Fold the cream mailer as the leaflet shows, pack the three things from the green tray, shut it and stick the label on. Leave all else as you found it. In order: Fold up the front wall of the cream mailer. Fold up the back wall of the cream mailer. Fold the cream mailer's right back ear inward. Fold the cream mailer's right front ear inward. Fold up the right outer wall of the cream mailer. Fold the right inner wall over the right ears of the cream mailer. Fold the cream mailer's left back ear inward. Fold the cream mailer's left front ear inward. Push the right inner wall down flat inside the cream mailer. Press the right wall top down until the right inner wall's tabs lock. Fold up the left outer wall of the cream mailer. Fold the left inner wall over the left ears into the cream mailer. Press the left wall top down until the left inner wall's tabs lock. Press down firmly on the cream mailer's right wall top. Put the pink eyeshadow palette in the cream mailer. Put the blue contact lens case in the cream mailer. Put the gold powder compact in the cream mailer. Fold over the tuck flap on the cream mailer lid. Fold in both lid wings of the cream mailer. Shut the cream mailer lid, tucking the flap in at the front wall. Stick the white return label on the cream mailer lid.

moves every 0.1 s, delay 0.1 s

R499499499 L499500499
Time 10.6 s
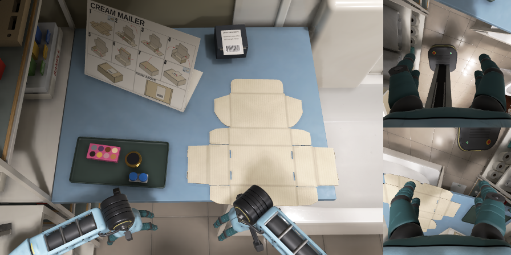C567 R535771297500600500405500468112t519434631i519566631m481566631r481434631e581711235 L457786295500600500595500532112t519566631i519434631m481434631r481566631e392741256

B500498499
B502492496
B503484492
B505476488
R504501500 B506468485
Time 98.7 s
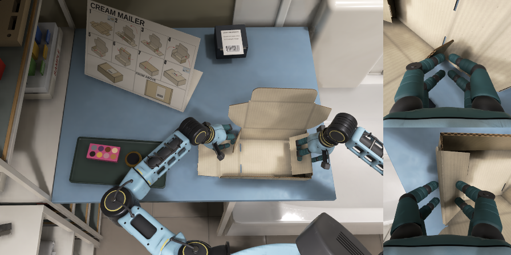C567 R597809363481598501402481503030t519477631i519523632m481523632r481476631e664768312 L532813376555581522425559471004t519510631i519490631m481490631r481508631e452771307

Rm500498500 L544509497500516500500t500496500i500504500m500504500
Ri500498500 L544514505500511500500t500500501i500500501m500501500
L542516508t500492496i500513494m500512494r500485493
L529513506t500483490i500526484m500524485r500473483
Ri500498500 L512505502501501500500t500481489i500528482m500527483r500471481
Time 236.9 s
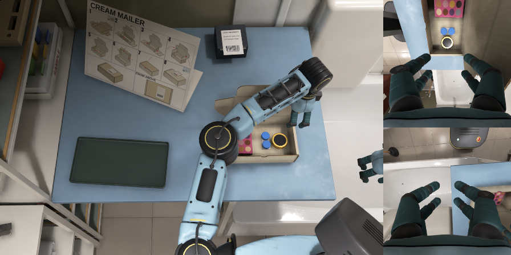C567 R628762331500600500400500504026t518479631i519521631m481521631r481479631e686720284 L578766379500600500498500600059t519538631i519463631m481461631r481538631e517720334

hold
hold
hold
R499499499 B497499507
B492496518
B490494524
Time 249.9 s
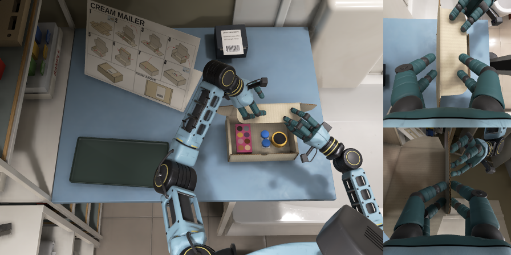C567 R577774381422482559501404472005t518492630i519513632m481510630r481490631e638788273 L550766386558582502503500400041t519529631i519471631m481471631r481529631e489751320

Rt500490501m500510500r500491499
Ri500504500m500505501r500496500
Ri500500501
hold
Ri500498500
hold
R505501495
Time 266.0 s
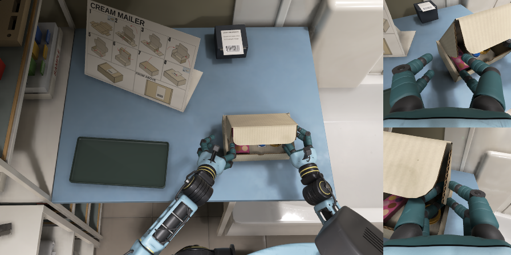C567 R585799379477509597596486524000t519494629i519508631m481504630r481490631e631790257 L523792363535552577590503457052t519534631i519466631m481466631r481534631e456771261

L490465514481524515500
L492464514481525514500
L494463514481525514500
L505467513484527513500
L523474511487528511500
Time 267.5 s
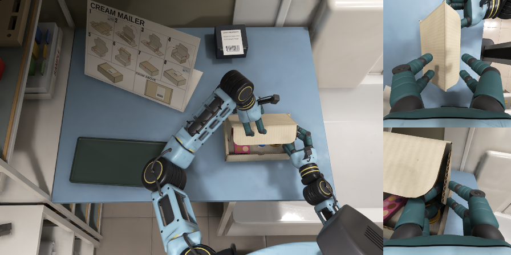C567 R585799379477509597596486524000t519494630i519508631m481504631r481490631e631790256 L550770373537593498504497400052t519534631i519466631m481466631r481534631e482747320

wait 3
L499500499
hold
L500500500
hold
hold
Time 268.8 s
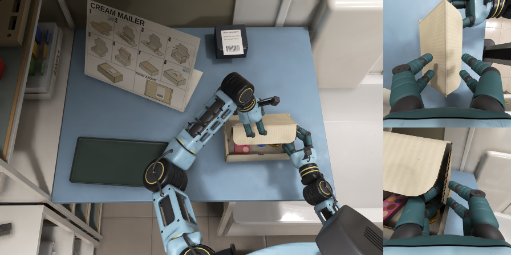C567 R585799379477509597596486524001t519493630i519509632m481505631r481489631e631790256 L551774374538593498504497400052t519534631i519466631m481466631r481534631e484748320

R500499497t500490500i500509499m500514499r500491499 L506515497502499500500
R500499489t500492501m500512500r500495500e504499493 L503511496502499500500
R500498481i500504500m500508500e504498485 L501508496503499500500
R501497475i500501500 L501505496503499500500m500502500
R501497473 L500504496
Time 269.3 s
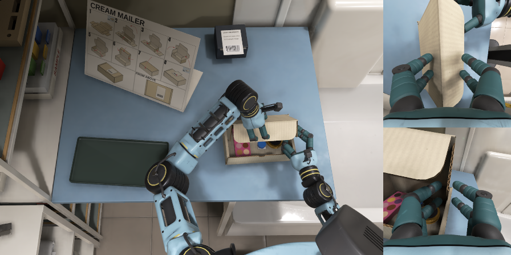C567 R585798376477509597596485524019t519483631i519518631m481517631r481482631e632789254 L554781374538593501504500400052t519534631i519466631m481464631r481534631e484751319

R501497472 L500502497501499500500
R501497474 Lm500503500
R501498482
Lm500504501
R500499497
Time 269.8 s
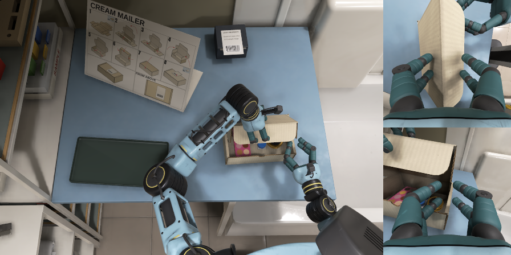C567 R585797365477509597596485524019t519483631i519518631m481518631r481482631e631787242 L554782373537593504505502400052t519534631i519466631m481464631r481534631e483752318

Lm500504500
Lm500504500
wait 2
R500500500
Lr500500499
hold
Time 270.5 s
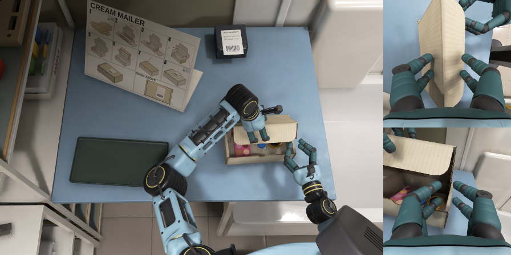C567 R585797364477508597596485524019t519483631i519518631m481518631r481482631e630787241 L554782373537593504505502400052t519534631i519466631m481466631r481534631e483752318

hold
R507496500493497501500 L501502495505497500500t500495500i500505500m500502499r500495500
R513495501486494501500 L502504493510493500500m500501500
R516497500483493500500 L502507492513492501500t500495500i500505500m500501500r500500501
R514499499485494499500 L502507493513493501500t500499500i500501500m500502500r500499501
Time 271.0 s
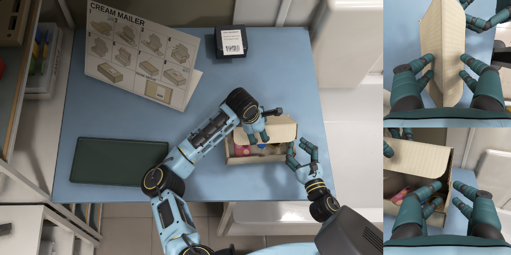C567 R587796365474514596595488528019t519483631i519518631m481518631r481482631e642786247 L554782372537592510509507401046t519531631i519469631m481465631r481532631e481754316

R511498499487495500500 L500508493513494500500t500495499i500508499m500510499r500492499
R510497500488495500500 L500509493514494500500
R512496501486493500500 L500511492517493501500t500495499i500508498m500511498r500491498
R515495502483492499500 L500514491519493501500r500493499
R514492504482489496500 L500514490518493501500e488511485
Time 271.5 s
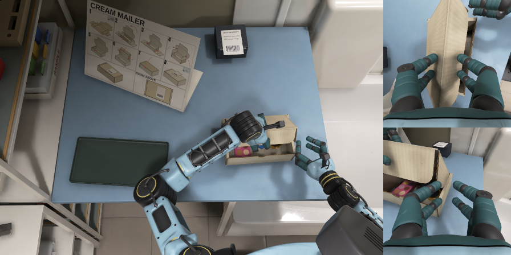C567 R593796365466534588592494538019t519483631i519518631m481518631r481482631e664777261 L555786371533588534519529406032t519525630i519477630m481468631r481528630e476758311

R511489506483487493500 L500514489515494500500t500503501i500495502m500506501r500500501e491510486
R508487508485485491500 L500514490513494500500m500506501e494510487
R507486508487484490500 L500515491512495500500m500507501
R506485509487483489500 L499514492511495501500i500498500m500508500r500501501
R505485509487483489500 L500513492508496500500
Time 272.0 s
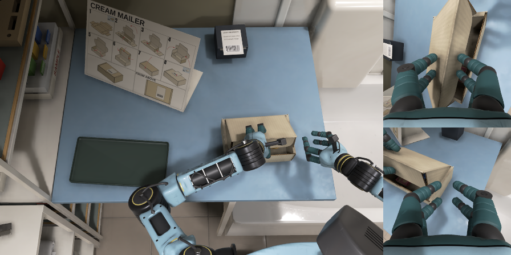C567 R598792368456558569583496556019t519482631i519518631m481518631r481482631e678758278 L555792367528578556526550418036t519526631i519474631m481470632r481527631e472763305

R504485509487483489500 L502510492504498500500m500508499r500499500
R503485508488484490500 L504507493500500500500
R501489505492488493500 L504504495
Lm500509498r500498500
R499498499 L501501498499500499500t500499500
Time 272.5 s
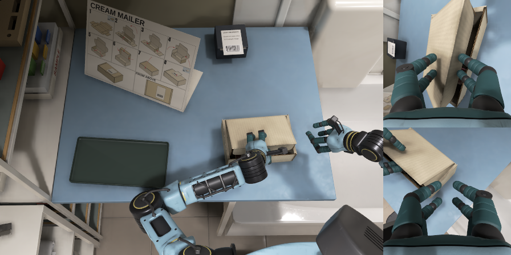C567 R600787372453575546566495575019t519482631i519518631m481518631r481482631e678750290 L557796365526574562528556422038t519527631i519473631m481471632r481528632e472766302

Lm500509498
Lm500509498r500497499
R500499500499499500500t500505500i500494500m500495500r500505500 L499501498498500500500t500505500i500494500m500503498r500503499
R502498503497494497500 L499503494492501500500t500509499i500492500m500499498r500507499
R504495507495487494500t500505500m500495500r500505500 L500505489486503499500m500498498r500508499
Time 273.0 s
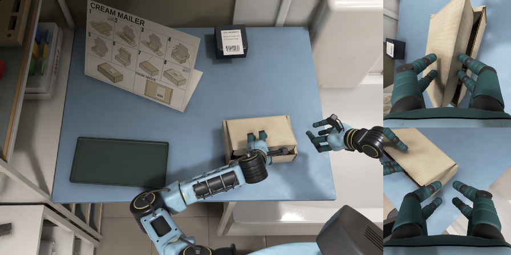C567 R600786372453576544565496576017t519483631i519517631m481517631r481483631e677750291 L557796365526575561528555421039t519528631i519473631m481472631r481528631e473766302

R505494510493483492500t500505500i500494500m500495500r500505500 L499506488481505498500t500504500m500499499
R505492511492481491500t500505500i500494500m500495500r500505500 L499506490480507498500m500500499r500502500
R505492511492480491500t500505500i500494500m500495500r500505500 L498506492480507498500t500499500m500501500
R504492509493481491500t500505500i500494500m500495500r500505500 L498506493482507498500t500499500
R502494506495487494500t500504500m500495500r500505500 L498507494485506498500m500503501r500499500
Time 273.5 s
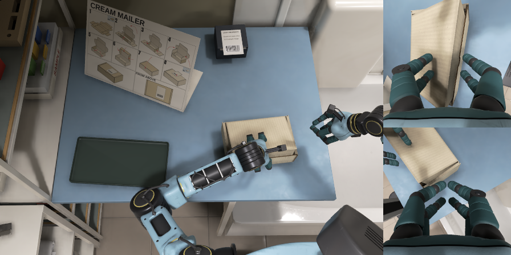C567 R602784376454585525544498590000t519492631i519508631m481510631r481490631e672749300 L557799360531587538522532408053t519535631i519466631m481465630r481536631e473764304

Rt500502499i500496499m500497499r500503499 L498508495488505499500
Rt500505498i500493497m500494498r500506498 L499509496
Ri500492497 L500510497
Rt500505498 L500510497m500507500
Ri500493497m500495498r500505498 L500508498499500500500m500508500
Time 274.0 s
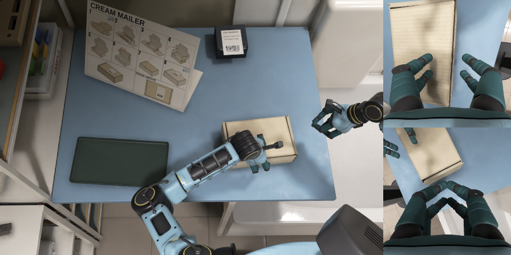C567 R603783377456588515533500594000t519494631i519506632m481506631r481494631e668748305 L557802358535591522516517403053t519535631i519466631m481462631r481535631e474764305

hold
L500501499m500507500
Rt500504498 L500493499m500507500e498495504
Ri500494497 L500481499
L499464500500500499500m500502500
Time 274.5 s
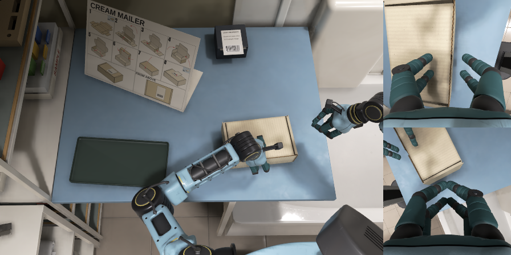C567 R603783377456588516533500594000t519494631i519506632m481506631r481494631e668748305 L557803358535591521516516403053t519535631i519466631m481467631r481535631e474764305

L499454499m500497500
R500499498t500503498 L499463499m500496500
Ri500494497
Rm500496498 Lm500498500
Ri500495498
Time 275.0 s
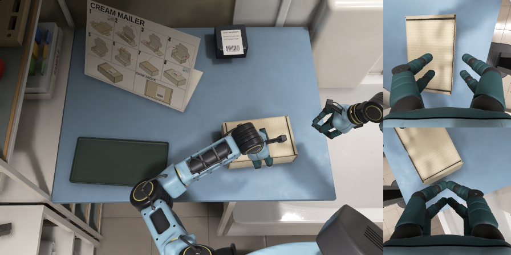C567 R603783377456588516533500594000t519494631i519506631m481506631r481494631e669748305 L557789358535591521516516403053t519535631i519466631m481467631r481535631e474759309

Rt500503499i500495498r500504498
B501500500
Ri500496498 L500499499 B508500499
B519500496
Rr500504498 B529500494
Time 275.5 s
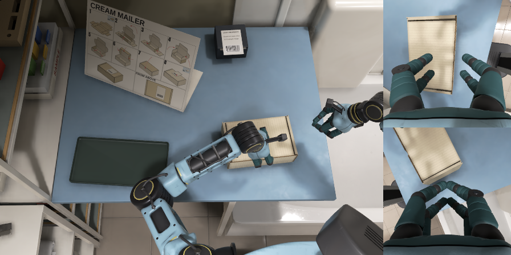C567 R603782378456588516534500594000t519493631i519506631m481506631r481494631e669748306 L557788359535591521516516403053t519535631i519466631m481466631r481535631e474759310

B531501494
Rt500502499 B525501496
B512500498
hold
hold
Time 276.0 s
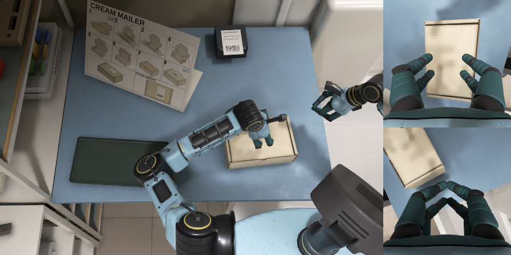C567 R605784392456588516535501594000t519493631i519506631m481506631r481493631e669748317 L558790374536591520514515402053t519535631i519466631m481466631r481535631e475759325

Ri500496498m500497498
hold
hold
hold
hold
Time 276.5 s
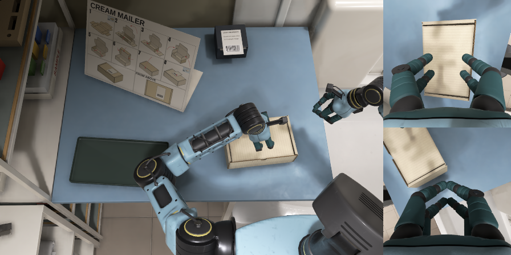C567 R605783391456588516535500594000t519493631i519506631m481507631r481494631e669748317 L559789373536591520514516402053t519535631i519466631m481466631r481535631e475759324

hold
hold
hold
hold
R499478493 L505478504502501514500t500490500i500505500m500505500r500489500
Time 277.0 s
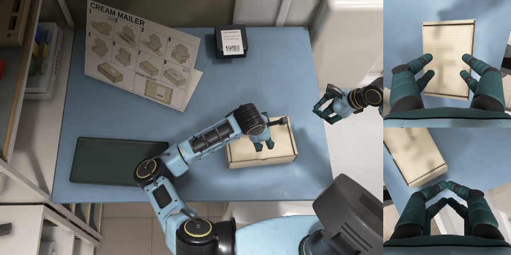C567 R605783390456588516535500594000t519493631i519506631m481507630r481494631e669748317 L559789372536591520514516402053t519535631i519466631m481466631r481535631e475759324

R498457486500499500500i500497498 L510457511506500527500
R498441482500498500500 L510450528514491533500t500495500i500505500m500505500r500495500
R499439481r500503498 L505460546521481530500t500497500i500505500m500505500r500496500
R498438481500498500500 L496472561529475523500t500498500i500505500m500505500
R496438481500498500500 L489479569534474516500t500499500i500502500m500502500r500499500
